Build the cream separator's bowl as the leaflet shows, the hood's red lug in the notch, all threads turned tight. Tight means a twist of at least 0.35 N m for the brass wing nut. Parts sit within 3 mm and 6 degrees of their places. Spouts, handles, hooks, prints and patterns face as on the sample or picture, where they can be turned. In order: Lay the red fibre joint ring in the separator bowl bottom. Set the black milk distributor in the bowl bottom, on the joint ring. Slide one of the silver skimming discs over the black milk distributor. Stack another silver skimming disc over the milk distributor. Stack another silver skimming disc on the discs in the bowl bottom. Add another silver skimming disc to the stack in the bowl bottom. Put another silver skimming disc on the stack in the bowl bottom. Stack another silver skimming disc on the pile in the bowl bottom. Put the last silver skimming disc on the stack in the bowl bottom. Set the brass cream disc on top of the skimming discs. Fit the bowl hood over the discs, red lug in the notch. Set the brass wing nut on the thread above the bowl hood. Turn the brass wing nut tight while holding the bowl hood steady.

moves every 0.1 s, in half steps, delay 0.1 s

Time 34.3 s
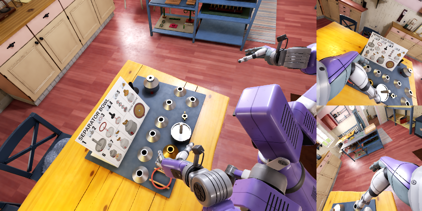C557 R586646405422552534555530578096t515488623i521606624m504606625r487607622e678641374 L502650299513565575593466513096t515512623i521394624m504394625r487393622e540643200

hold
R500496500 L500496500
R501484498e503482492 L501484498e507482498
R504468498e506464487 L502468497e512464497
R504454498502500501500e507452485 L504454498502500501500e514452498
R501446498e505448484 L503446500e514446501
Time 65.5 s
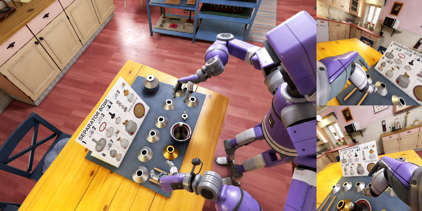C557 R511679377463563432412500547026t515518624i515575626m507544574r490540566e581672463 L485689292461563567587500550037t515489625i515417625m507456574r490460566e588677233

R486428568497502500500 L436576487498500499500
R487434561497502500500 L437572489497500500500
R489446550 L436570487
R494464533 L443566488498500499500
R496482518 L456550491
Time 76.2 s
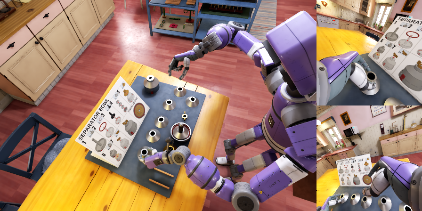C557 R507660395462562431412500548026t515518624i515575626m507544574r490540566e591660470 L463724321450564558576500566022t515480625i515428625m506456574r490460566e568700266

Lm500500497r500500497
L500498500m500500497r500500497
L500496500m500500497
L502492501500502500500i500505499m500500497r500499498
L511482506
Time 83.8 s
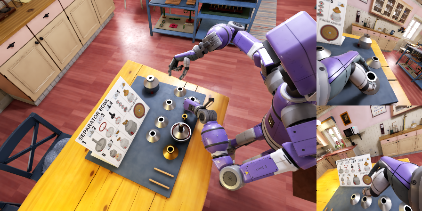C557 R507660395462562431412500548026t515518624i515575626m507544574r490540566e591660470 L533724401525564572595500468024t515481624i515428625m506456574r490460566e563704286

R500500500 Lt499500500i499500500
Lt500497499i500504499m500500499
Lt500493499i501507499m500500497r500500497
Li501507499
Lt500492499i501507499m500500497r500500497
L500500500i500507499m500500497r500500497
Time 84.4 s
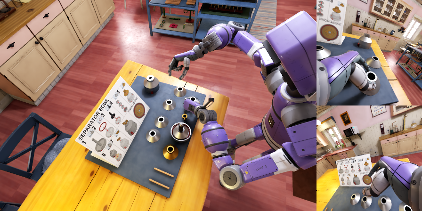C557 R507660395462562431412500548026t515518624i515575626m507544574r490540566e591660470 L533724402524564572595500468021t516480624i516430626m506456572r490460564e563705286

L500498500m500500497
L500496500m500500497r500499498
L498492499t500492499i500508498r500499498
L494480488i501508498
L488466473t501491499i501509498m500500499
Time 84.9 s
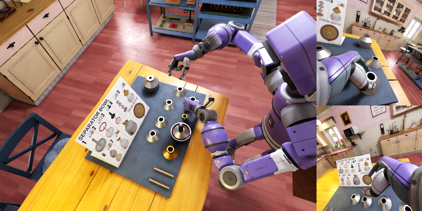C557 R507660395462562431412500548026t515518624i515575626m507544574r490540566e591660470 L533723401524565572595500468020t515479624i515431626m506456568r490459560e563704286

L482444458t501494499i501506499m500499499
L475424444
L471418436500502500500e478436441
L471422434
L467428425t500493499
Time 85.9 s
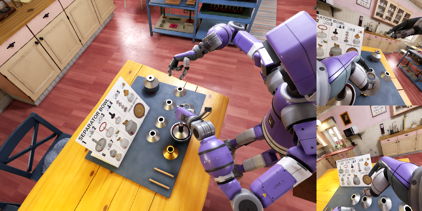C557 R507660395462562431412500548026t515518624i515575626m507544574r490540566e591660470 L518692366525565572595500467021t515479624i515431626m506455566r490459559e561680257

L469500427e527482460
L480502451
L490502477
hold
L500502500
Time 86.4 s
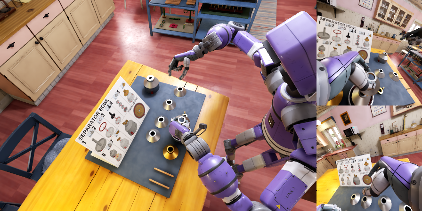C557 R507660395462562431412500548026t515518624i515575626m507544574r490540566e591660470 L511691349525564572594501467021t515479624i515431626m506455566r490459559e568676248

hold
hold
hold
L497518500
L497536500
L500550500
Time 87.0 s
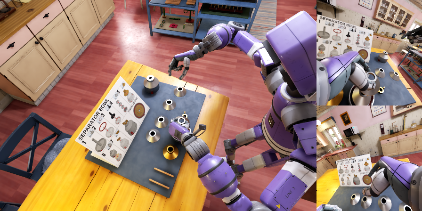C557 R507660395462562431412500548026t515518624i515575626m507544574r490540566e591660470 L511694349525565572594500467021t515479624i515431626m506455566r490459559e568677248

L500552500
L500556500
L500556500
L500556500
L500550500
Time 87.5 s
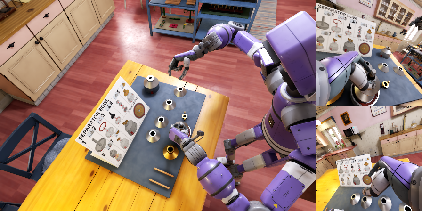C557 R507660395462562431412500548026t515518624i515575626m507544574r490540566e591660470 L511709349525564572594500467021t515479624i515431626m506455566r490459559e570684249

L500538500
L500528500
L500514500
hold
hold
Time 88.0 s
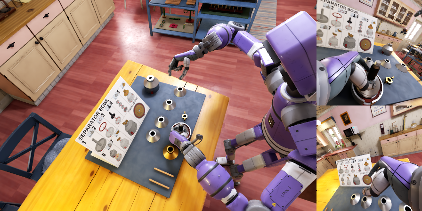C557 R507660395462562431412500548026t515518624i515575626m507544574r490540566e591660470 L511716349525564572594501467021t515479624i515431626m506455566r490459559e572688250

L500502500497500500500t500497500i500503500
L500500500494500501500t499500500i499500500
Lt500501500i500499500e494488498
L500500500496500502500t500502500i500498500
L500500500496500502500t500502500i500497500
L500498500497500500500t500503500i500497500
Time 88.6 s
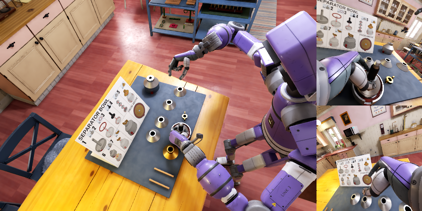C557 R507660395462562431412500548026t515518624i515575626m507544574r490540566e591660470 L511716349524567570594500467023t515480624i515429626m506455566r490459559e571686249

L493486489503494500500t499509500i500489500m500501503r500501503
L482472475508488496500t500509500i500489500m500501505r500501504
L455472467507478498500t500506500i500492500m500500505r500501505
L426478464503470500500m500500504r500500504
L412496476500470500500m500500503
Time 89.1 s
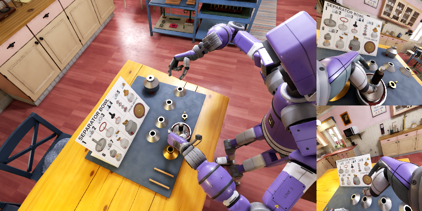C557 R507660395462562431412500548026t515518624i515575626m507544574r490540566e591660470 L506712344518565574597500476037t515489625i515417626m506456571r490460563e572684248

L405512488500472500500
L405520494500474500500t500499500
L411520493500476500500
L428514494499480502500e474502536
L453510495499486502500e481498523
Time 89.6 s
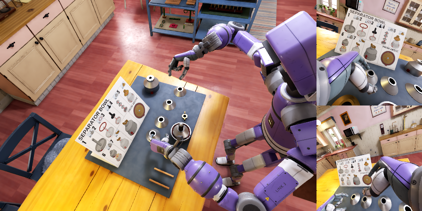C557 R507660395462562431412500548026t515518624i515575626m507544574r490540566e591660470 L480714340499564576600499501038t515489625i515417626m506456574r490460566e564686257

L477506500500492500500
L494502501500496500500
hold
hold
hold
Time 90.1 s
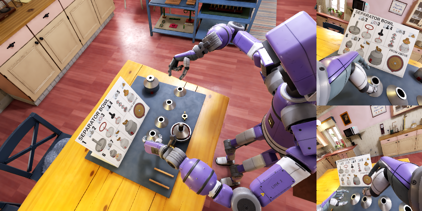C557 R507660395462562431412500548026t515518624i515575626m507544574r490540566e591660470 L474715339494565576600500508037t515489625i515417626m506456574r490460566e562686260

L498512509t500496500i500504500
L497524520
L496532527t500496500i500504500
L498532529502500501500t500496500i500505500
L499526524t500496500i500505500
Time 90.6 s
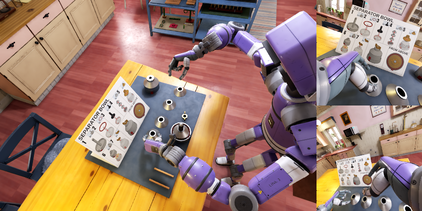C557 R507660395462562431412500548026t515518624i515575626m507544574r490540566e591660470 L473720343494565576600500508032t515486625i515421626m506456574r490460566e561689263

L499522517t500496500i500506500
L500512510t500496500i500506500
Lt500496500i500507500
Lt500499500i500503500
Lt500495499i500506498
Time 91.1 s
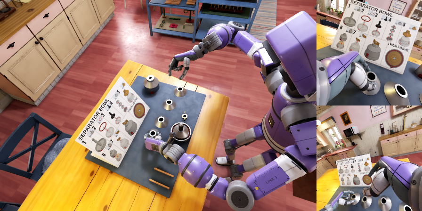C557 R507660395462562431412500548026t515518624i515575626m507544574r490540566e591660470 L473724347493564576600500508024t515481625i515428626m507456574r490460566e561691267

Lt500493499i500507498m500500497r500500497
Lt500491498i500508498
Lt500491499i501508499m500500497r500500497
Lm500500497r500500497
L500494500m500500497
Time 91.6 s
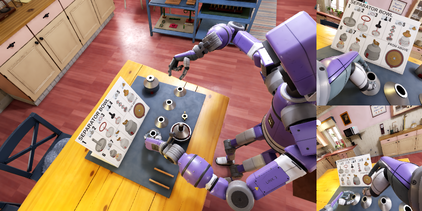C557 R507660395462562431412500548026t515518624i515575626m507544574r490540566e591660470 L473724347493564576600500508022t515480624i515430625m507456571r490459562e561691267

L510480500m500500497r500500497
L522460502t500491498i501508498m500500497r500499497
L536436500t501493499i501507499m500500497
L544416502i500506499r500499499e507474465
L550408501m500499500e506468464
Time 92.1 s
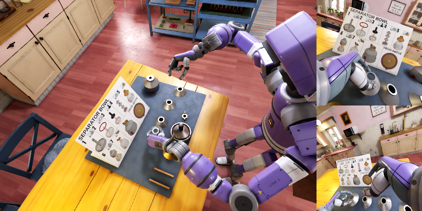C557 R507660395462562431412500548026t515518624i515575626m507544574r490540566e591660470 L479713347493564576600500509020t515479624i515431626m507456566r490459558e562690263

L557412502t501492498i501508498
L569422504t500491498i501509498m500499500
L582434504t500490498i502511498m500500498r500499499
L592456504t500488498r500499498
L592480504t501487498i502512497m500500498e525496472
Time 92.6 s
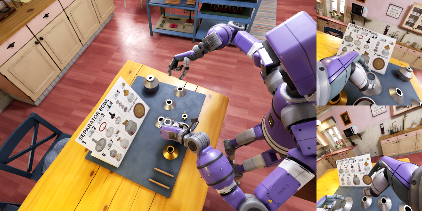C557 R507660395462562431412500548026t515518624i515575626m507544574r490540566e591660470 L497692348493564576600501509020t515479624i515431626m507455565r490458558e565684254

L576494504
L553502504
L526504503t501489498i501510498
L507502501t500493499i500506499
Lt500494499i500505499m500500501r500500501
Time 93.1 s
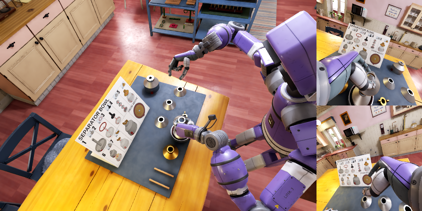C557 R507660395462562431412500548026t515518624i515575626m507544574r490540566e591660470 L512691349493564576600500509020t515479624i515431626m507455563r490457556e570684249

Lt501494499m500500502r500501502
Lm500501503
Lr500501502
hold
hold
L497516500
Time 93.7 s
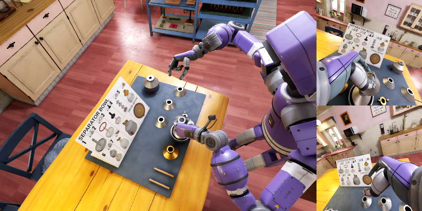C557 R507660395462562431412500548026t515518624i515575626m507544574r490540566e591660470 L512691349493564576600500508020t515479624i515431626m507456566r490459559e571684249

L497534500500500503500
L498546499
L498550499
L498552499
L500552500
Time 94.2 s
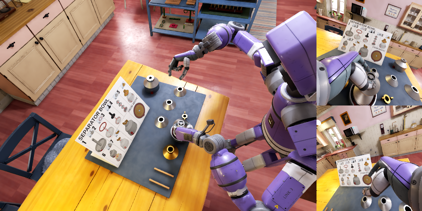C557 R507660395462562431412500548026t515518624i515575626m507544574r490540566e591660470 L511702349493564576600501508020t515479624i515431626m507456566r490459559e574689249

L500550500e513516500
L500548500
L500538500
L502526501
L500512500
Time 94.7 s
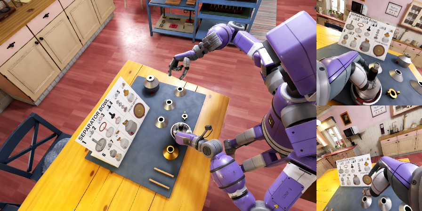C557 R507660395462562431412500548026t515518624i515575626m507544574r490540566e591660470 L511714349493564577600501508020t515479624i515431626m507456566r490459559e577694249

hold
hold
L500500500498500499500t500495499i501505499
L500500500496500499500t500498500i500502500
L500500500496500499500t500501500i500499500
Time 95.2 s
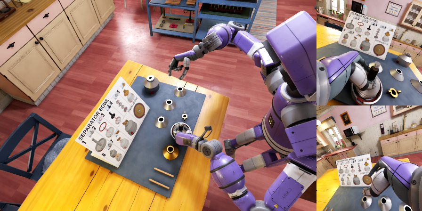C557 R507660395462562431412500548026t515518624i515575626m507544574r490540566e591660470 L511715349493565576600501508020t515479624i515431626m507456566r490459559e578695249

L500500500496500499500t500501500i500498500
L500500500496500499500t500502500i500498500
L500496500496500499500t500503500i500497500
L501482496503502500500t500506500i500493500m500500501r500500501
L500462490509506502500t500510500i500488500m500500504r500501504
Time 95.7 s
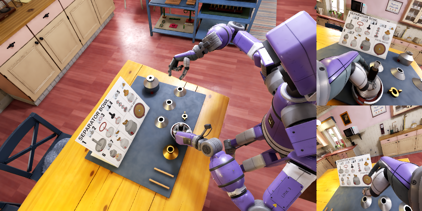C557 R507660395462562431412500548026t515518624i515575626m507544574r490540566e591660470 L511714349494567574600501508025t515482625i515428626m507456566r490459559e576694250

L499438482507510501500t500507500m500500506r500501505
L495420481503514500500i500495500m500500506r500501505
L482416491500516500500e473436486
L466420504500518500500r500500502
L445446528500520497500
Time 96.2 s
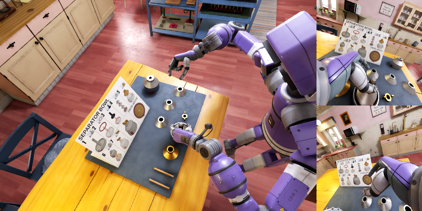C557 R507660395462562431412500548026t515518624i515575626m507544574r490540566e591660470 L509695345502564577600501497038t515490625i515417626m507456573r490460565e574682245

L428476545500518497500t500499500
L422506553500518500500m499500501
L426532551500516500500
L440558537500514500500
L450576527500514500500
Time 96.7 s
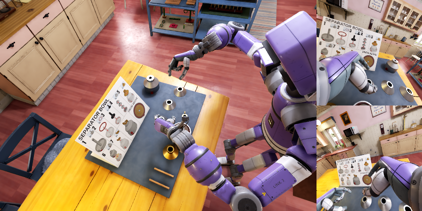C557 R507660395462562431412500548026t515518624i515575626m507544574r490540566e591660470 L491694357516564575598499479037t515489625i515417626m506456574r490460566e559678260

L462586519500514500500
L470580515500512500500
L480564509499508502500
L488544506499506502500
L493522502
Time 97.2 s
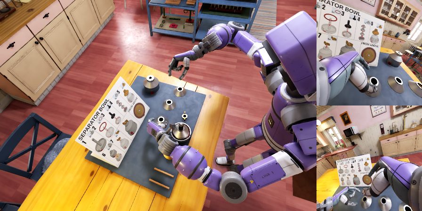C557 R507660395462562431412500548026t515518624i515575626m507544574r490540566e591660470 L483714361525564572595499468037t515489625i515417626m506456574r490460566e555687274

hold
hold
hold
hold
L503510510t500496500i500504500
L505522519502502501500
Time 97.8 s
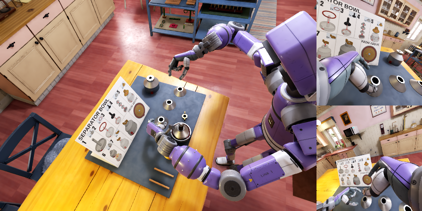C557 R507660395462562431412500548026t515518624i515575626m507544574r490540566e591660470 L482715361525564572595499468037t515489625i515417626m506456574r490460566e555688276

L509530525t500496500i500504500
L509530525t500496500i500505500
L509528525i500505500e500506513
L506522518t500496500i500506500
L504512508t500496500i500506500
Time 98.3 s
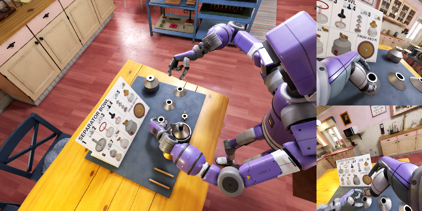C557 R507660395462562431412500548026t515518624i515575626m507544574r490540566e591660470 L484723367526564572594500467028t515483625i515424626m506456574r490460566e555691280

Lt500496500i500507500
L500500500t500496500i500502500
Lt500498499i500504499
Lt500494499i501507498m500500498r500500499
Lt500493499i501509498m501500497r500500497
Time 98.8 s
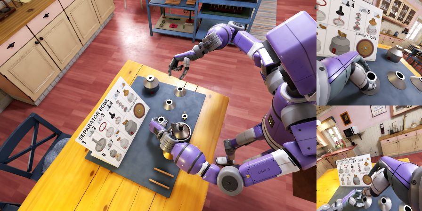C557 R507660395462562431412500548026t515518624i515575626m507544574r490540566e591660470 L484724368525564572594500467023t516480624i515429626m506456574r490460566e555691281

Lt500492499
L500498500i500507499m500500497r500500497
L500494500m500500497r500500497
L507480495t500492499i500508499m500500497
L514464488t500494499i500506499m500500497r500500497
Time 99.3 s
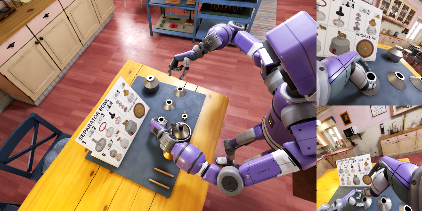C557 R507660395462562431412500548026t515518624i515575626m507544574r490540566e591660470 L484723368525564572594500467021t515479624i515431625m506456569r490460561e555691281

L524440483t501494499m500500497r500499498
L530420478
L533410475
L536412475500500500500t501493499i501507499
L543418468t500491498i501508498m500499499r500499499e512460443
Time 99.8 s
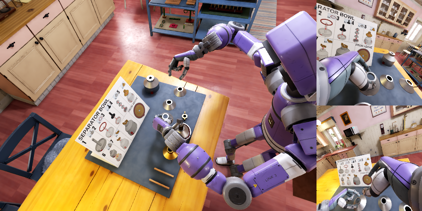C557 R507660395462562431412500548026t515518624i515575626m507544574r490540566e591660470 L492704363525564572594500467020t515479624i515431626m506456566r490459559e556685269

L554430461t501490498i502510498m500499498r500499498
L566452453t501489498i502511497
L568474450t501488498i502512497m500500498r500499498
L555494460i501512497
L538502471
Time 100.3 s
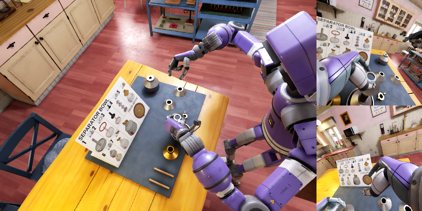C557 R507660395462562431412500548026t515518624i515575626m507544574r490540566e591660470 L508690351524565572595501468020t515478624i516431625m507455564r490457556e564677252

L518504487t501490499i501510498m500499499
L505502497t501494499i501506499
Lt501495499i501505499m500500502r500501501
Lm500501503r500501502
Lm500501503
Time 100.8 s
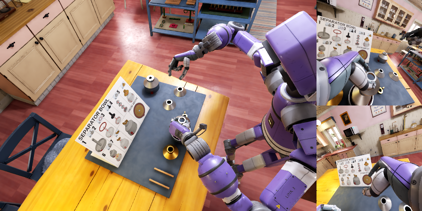C557 R507660395462562431412500548026t515518624i515575626m507544574r490540566e591660470 L512691349525564572594500467021t515479624i515431626m506455564r490457556e568678248

Li500505499r500500502
hold
hold
L497520500
L497542500
L497556500
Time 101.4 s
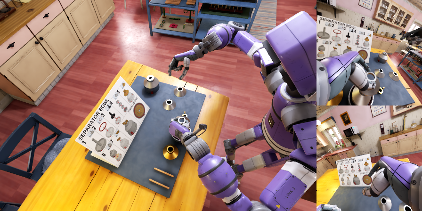C557 R507660395462562431412500548026t515518624i515575626m507544574r490540566e591660470 L511692349525564572594500467021t516479624i515431626m506456566r490458559e568678248

L498560499
L500562500
L500558500500498503500e512518502
L500548500
L500532500500500500500
